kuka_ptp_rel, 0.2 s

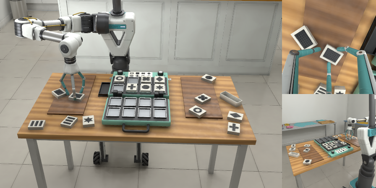R joints 116 55 -99 127 97 -87 -5, 532 -202 32, 0 0 -100, 25 97 0, 65, tips 0 -40 199, 33 19 199, -33 19 199. Torso joints 200. Base. Camera 2008 233 976, -85 -4 -53, -5 100 0

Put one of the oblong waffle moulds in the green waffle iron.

PTP_REL {A1 -0.07, A2 0.05, A3 -0.40, A4 0.11, A5 -0.31, A6 0.34, A7 0.03}
GRIP(72.4)
SET_thumb({thumb_x 0.0, thumb_y -2.3, thumb_z 0.4})
SET_index({index_x 5.1, index_y 3.0, index_z 0.7})
SET_middle({middle_x -5.4, middle_y 3.0, middle_z 0.7})
